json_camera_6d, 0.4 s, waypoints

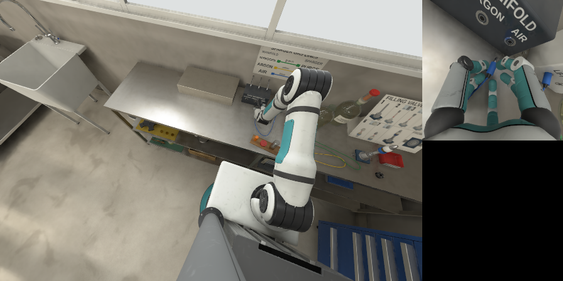R 370 -214 1056, 23 -33 92, 83 56 -1, 32, tips 0 -24 147, 23 -7 146, 14 19 147, -14 20 146, -23 -7 147. Base. Camera 908, 0 -40 -92
{"arm": {"position": [0.370, -0.214, 1.056], "rotation": [0.506, -0.764, -0.399, 0.831, 0.556, -0.010], "gripper": 0.032, "thumb": [0.000, -0.024, 0.147], "index": [0.023, -0.007, 0.146], "middle": [0.014, 0.019, 0.147], "ring": [-0.014, 0.020, 0.146], "little": [-0.023, -0.007, 0.147]}, "base": [0.000, 0.000, 0.000]}

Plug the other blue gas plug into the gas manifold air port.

{"arm": {"position": [0.371, -0.214, 1.060], "rotation": [0.506, -0.763, -0.401, 0.831, 0.556, -0.009], "gripper": 0.019, "thumb": [0.000, -0.017, 0.147], "index": [0.018, -0.005, 0.146], "middle": [0.009, 0.013, 0.146], "ring": [-0.011, 0.014, 0.146], "little": [-0.016, -0.005, 0.147]}, "base": [0.000, 0.000, 0.000]}
